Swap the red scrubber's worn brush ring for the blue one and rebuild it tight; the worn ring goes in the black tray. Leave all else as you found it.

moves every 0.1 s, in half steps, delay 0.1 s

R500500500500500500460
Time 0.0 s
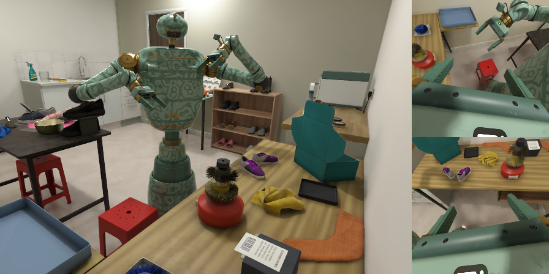C519 R448559520576557469467493406110e339552552 L497517551433560456450508586110e582534595

R493500496502504501460 L505492503
R483500489504508505474 L516482504
R469498477508516506500 L528470508
R459498467511522510500 L540460510
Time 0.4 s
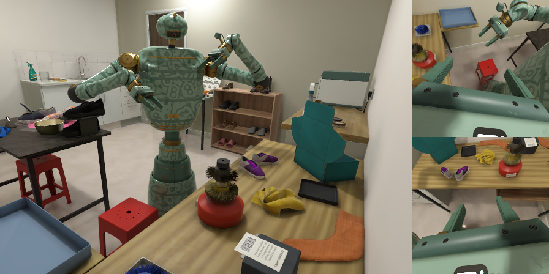C519 R446559519574559468464494407066e339551552 L500515551433560456450508586110e582533596

R449500460512528511500 L546454511
R444500457513530514500 L546452511
R442500456513530514500 L538458509
R441500458513530514500 L529468506
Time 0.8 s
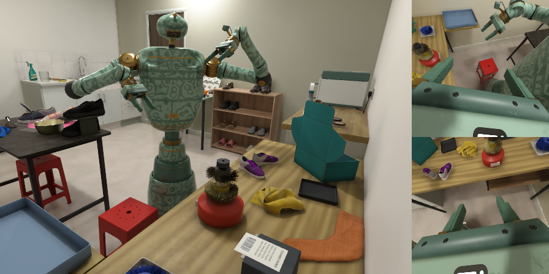C519 R434560509560569459444499417066e336545551 L510504554433560456450508586110e585527602

R441502458513532514500 L518482505
R441500458515532515500
R443500461514530512500
R447500463514528512500
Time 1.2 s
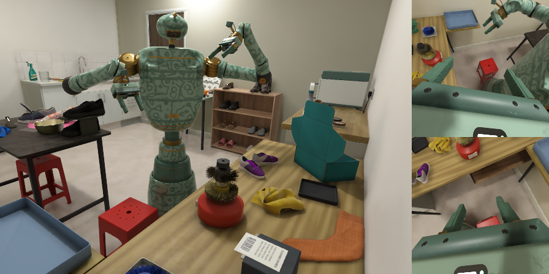C519 R422560500543578455427501431066e334540550 L512502554433560456450508586110e586525603

R455500470511524510500
R466498478507518508500
R480500487504510505500
hold
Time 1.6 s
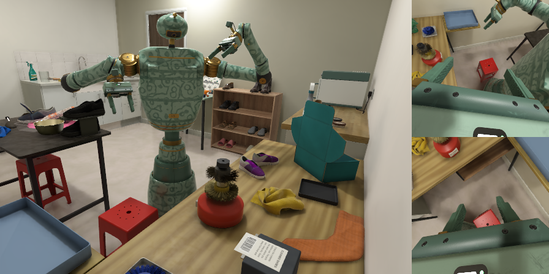C519 R415560495533583455419501442066e335537548 L512502554434560456450508586110e586525603

hold
hold
B501503502
B505509505
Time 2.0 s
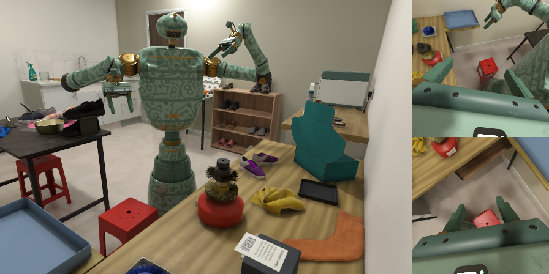C519 R415560494533583456419501442066e335537548 L512502554434560456450508586110e586525604

B510519511
R505498498 B515529516
B520537521
B523544526
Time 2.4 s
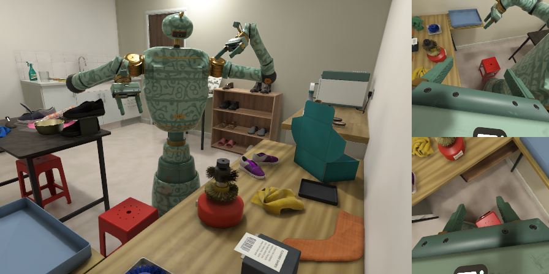C519 R429560491534583457421501439066e344537543 L524502554435560453447508584110e594525605

B526550529
L502498501 B527554531
B528555531
B528555531
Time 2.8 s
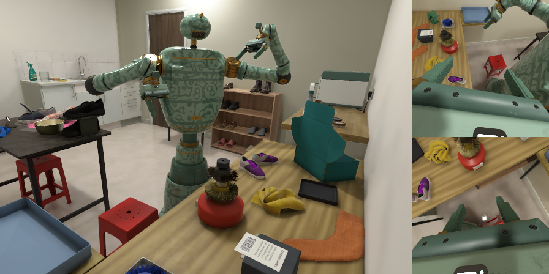C519 R468560483538583460427500431066e382537525 L557502555440560447439508579110e623525613

B526551529
B524548528
B522543525
B519535520
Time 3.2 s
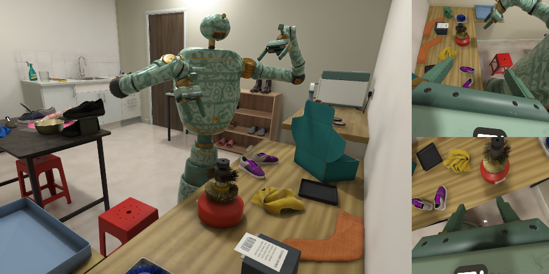C519 R502560479541583463433500426066e412537515 L584502559444560443432508573110e646525622

B514525515
B509516510
hold
B502500501
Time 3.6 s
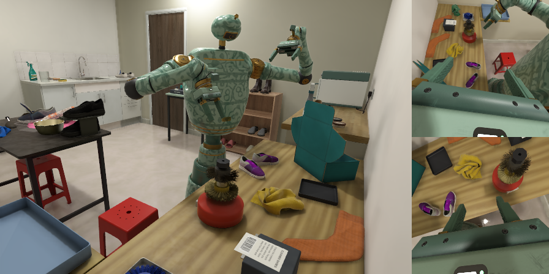C519 R515560478542584465435500424066e424537511 L595502560446560441430507571110e654525626

B505496501
B510494502
B515491503
B518489504
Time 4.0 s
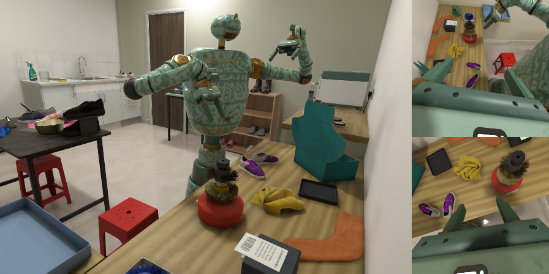C519 R515560474542583465436500423066e424537506 L594502557447560441430508571110e653525622

B522487506
B524485506
B527483506
B529482506
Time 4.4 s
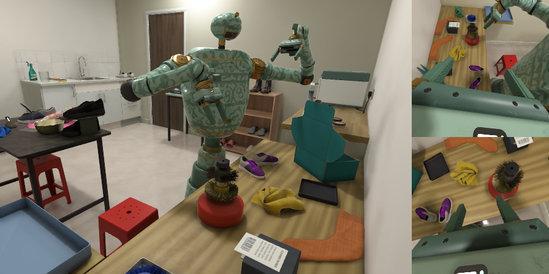C519 R516560464543583465437500422066e424537497 L594502548447560440429508570110e652525616

B530481507
B531480508
B530481508
B530481507
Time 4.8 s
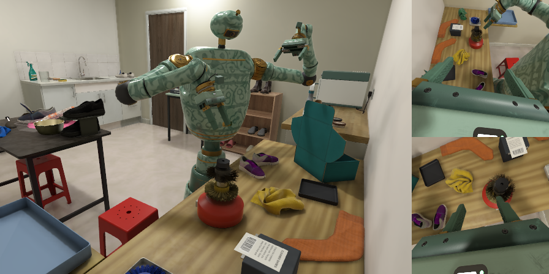C519 R517560447544583467439500421066e426537476 L594502533449560439427508568110e650525601

B529482506
B528483506
B525485506
B522486506
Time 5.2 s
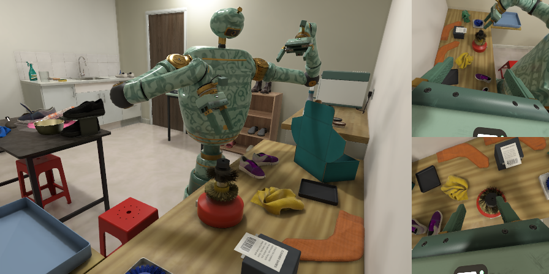C519 R519560434544583468440501420066e427537461 L594502520450560438426508567110e649525589

B518488505
B515490503
B511493502
B507496502
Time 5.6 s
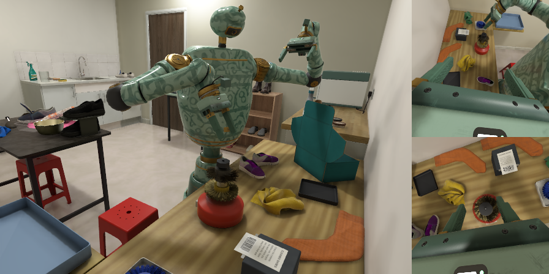C519 R520560426545583468441501419066e427537453 L594502514451560437425508566110e649525584

hold
hold
hold
hold
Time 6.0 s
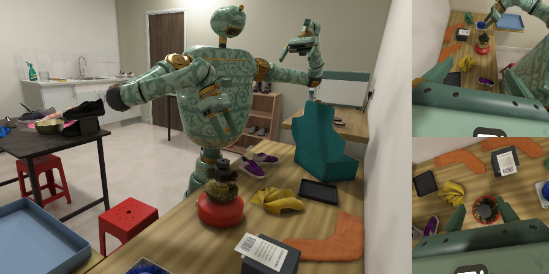C519 R521560426545583468441500419066e428537451 L594502513451560437425508566110e649525583

hold
hold
hold
R499502502 L499502502
R500512500e499506497 L500512500e501498523
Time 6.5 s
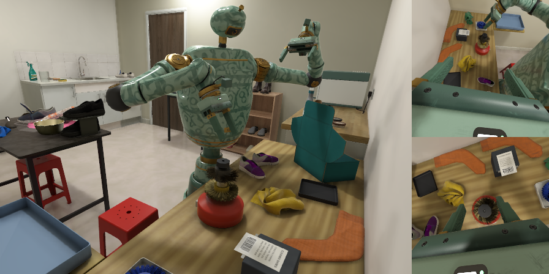C519 R521560425545583468441500419066e428537451 L594502513451560437425508566110e649525583

R501530498e497518494 L501528498e503502538
R500540500e497530492 L501540498e502512535
R500538500e497532494 L500538500e502520526
R499526502e498522495 L499526502e500514521
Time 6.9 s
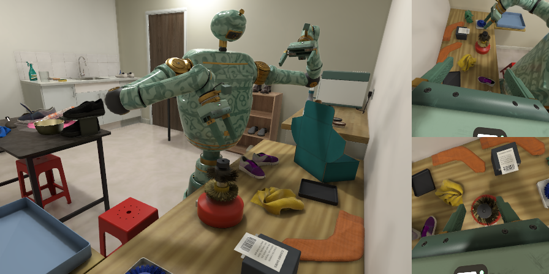C519 R521566425545584468441500419066e427541450 L594508513451560437425507566110e649526588

L498510504e499500515
L498500504e498494508
Le499498502
hold
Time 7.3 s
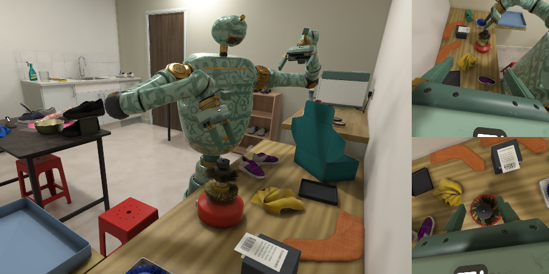C519 R521569425545583468441500419066e427544450 L594511513451560437425508566110e649527592

hold
R499502502504504505497
R496506503509508509497 L499500502
R496510503516514513500
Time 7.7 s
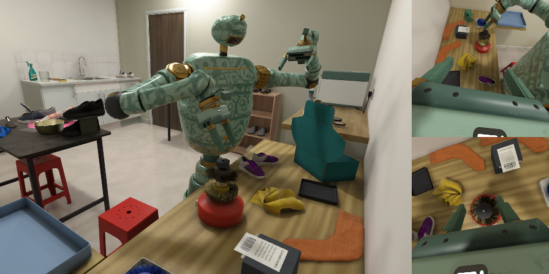C519 R520569426543585469440501420063e428544448 L594511513451560437425508566110e649528592

R496514503520518517500
R494514503521520520500
R493514505523520521500
R493514505525522522500
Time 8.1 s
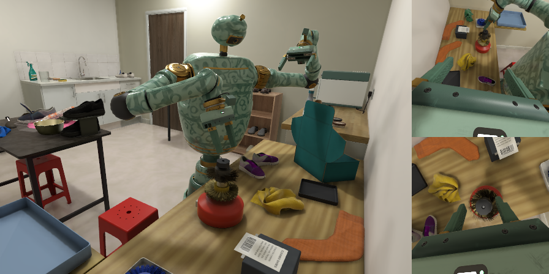C519 R520572426530592476431503427063e434543445 L594511513451560437425508566110e649528592

R495514506525522522500
R495514506523522521500
R495514506523520521500
R495518506519516519500
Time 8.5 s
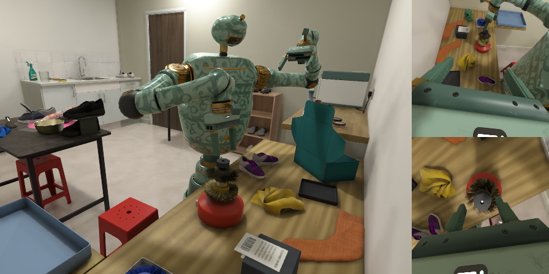C519 R518575427512599489420503440063e442541441 L594511513451560437425508566110e649528592

R495522504515514515500e521488491
R496532503509508509500e508496497
R499536502
R499534502500500500500
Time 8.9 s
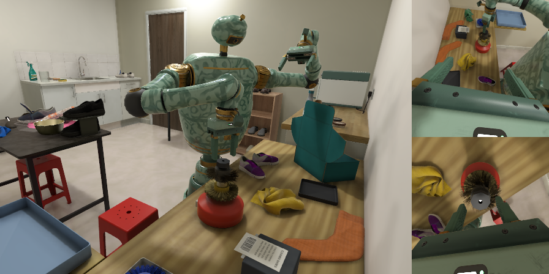C519 R518581428500600500415500448063e447540439 L594511513451560437425508566110e649527592

R499526502498506499500
R500512500500528500500
R500504500500554500500
R500500500500582500500e500506500
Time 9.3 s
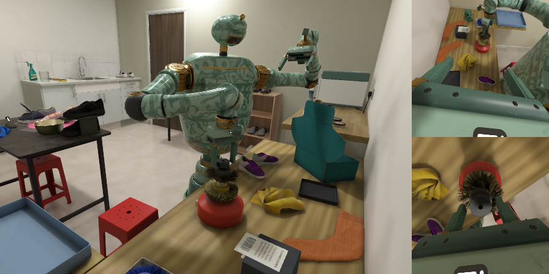C519 R518586428500600500408500460063e447543440 L594511513451560437425508566110e649527592

R500500500498600499500e498498499
R498498499498608499500e498496499
R499498502500608500500
R499498502500610500500e502502501
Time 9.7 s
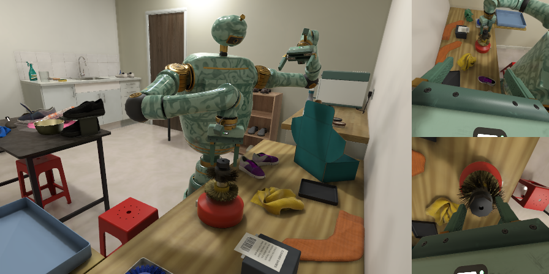C519 R518586428500600500405500530063e447544440 L594511513451560437425508566110e649528592

R500500500499610502500e501494498
R500498500499610502500e498494499
R499500502500610500500e500500500
R500500500498610499500e497500501
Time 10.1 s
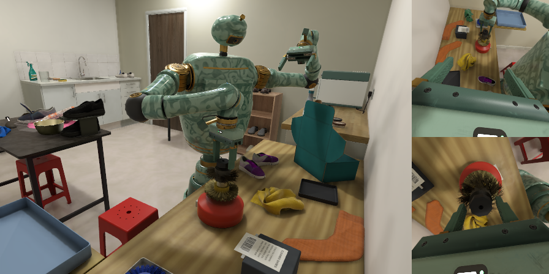C519 R518586428500600500455500589063e447543440 L594511513451560437425508566110e649528592

R500500500500606500500
R499498502500594500500
R499500502500574500500
R499500502500542500500
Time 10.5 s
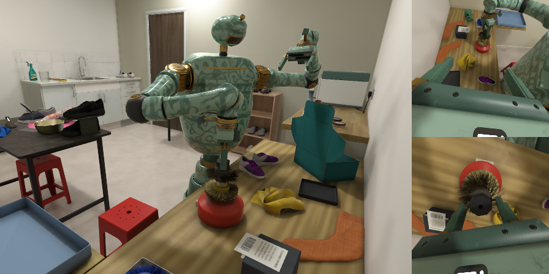C519 R518586428500600500518500598063e447544440 L594511513451560437425508566110e649528592

R500498500500516500500
hold
hold
R499502502
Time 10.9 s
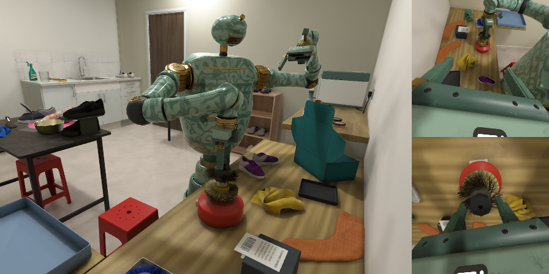C519 R518586428500600500537500593063e448546441 L594511513451560437425508566110e649528592

R496506503500498500477
hold
hold
hold
R499500502500496500495
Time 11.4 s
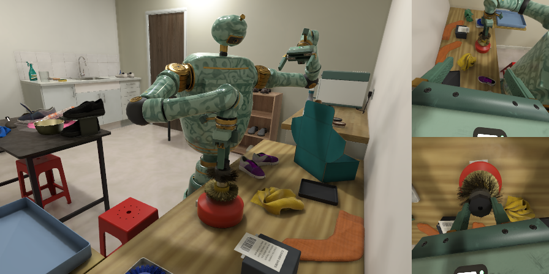C519 R517586428500600500536500593045e447546441 L594511513451560437425508566110e649528592

R499500502500476500500
R499500502500452500500
R499500502500438500500
R499500502500440500500
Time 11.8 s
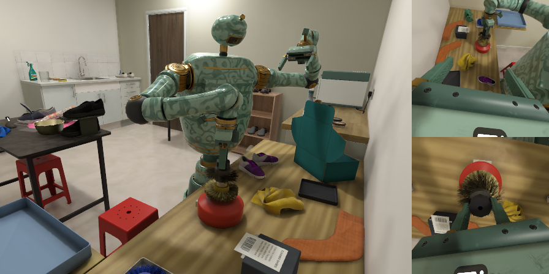C519 R517586428500600500509500600044e447544441 L594511513451560437425508566110e649528592

R499500502500464500500
R499500502500486500500
hold
hold
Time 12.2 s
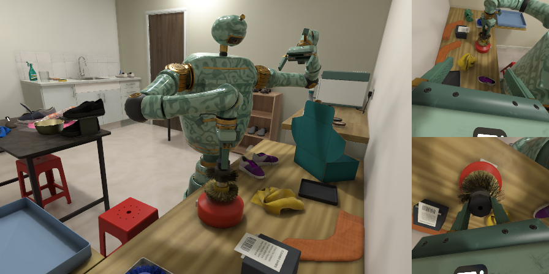C519 R517586428500600500492500600044e447543440 L594511513451560437425508566110e649528592

R499500502500472500500
R499500502500440500500
R499500502500414500500
R499500502502398501500
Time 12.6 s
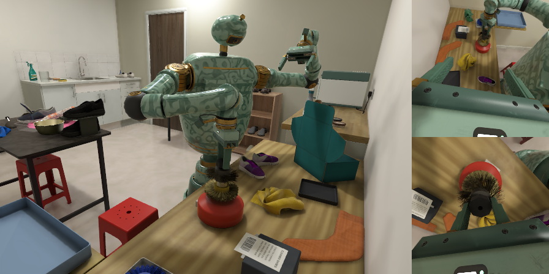C519 R517586428500600500465500594044e446542440 L594511513451560437425508566110e649528592

R497500501502390501500
R497500501502388501500
R497500501502390501500
R499500502502388501500
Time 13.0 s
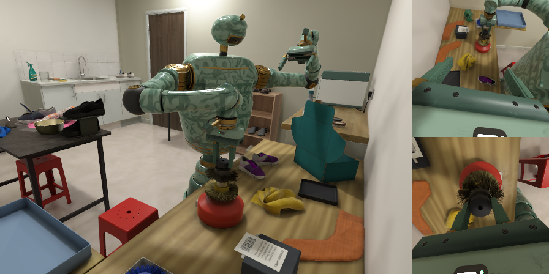C519 R517586428501600500405501531044e445536439 L594511513451560437425508566110e649528592

R499500502502388501500
R499500502502390501500
R497500501502390501500
R497500501502388501500
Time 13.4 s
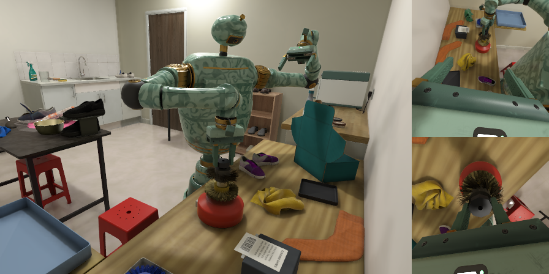C519 R517586428501600500412501452044e445531439 L594511513451560437425508566110e649528592

R497500501501390503500
R497500501501388503500
R497500501501386503500
R497500501501388503500
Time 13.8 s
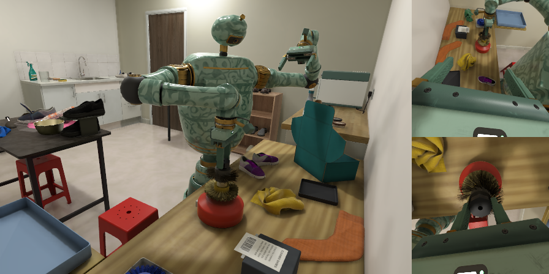C519 R517586428501600500474500403044e445527438 L594511513451560437425508566110e649528592

R497500501501388503500
R497500501501388503500
R497500501499390502500
R497500501499388502500
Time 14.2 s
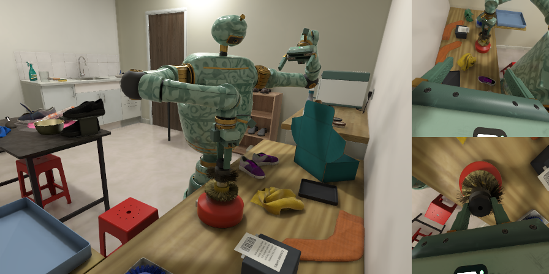C519 R517586428501600500552500415044e445523438 L594511513451560437425508566110e649528592

R497500501499388502500
R497500501499388502500
R497500501499388502500
R497500501500390500500
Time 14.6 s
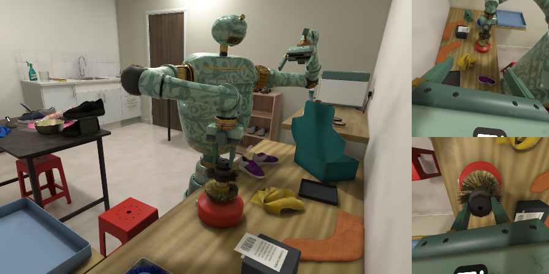C519 R517586428501600500598499480044e446520438 L594511513451560437425508566110e649528592

R497500501500390500500
R497500501500390500500
R497500501500404500500
R497500501500422500500
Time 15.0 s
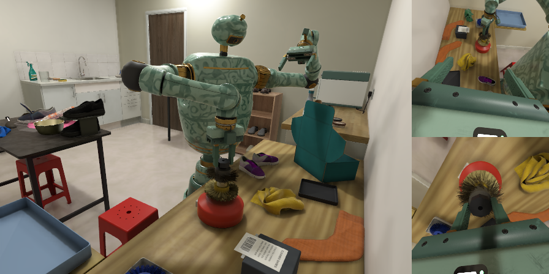C519 R517586428501600500585500553044e446517438 L594511513451560437425508566110e649528592

R497500501500454500500
R497500501500482500514
R497500501499522502500
R497500501499558502500
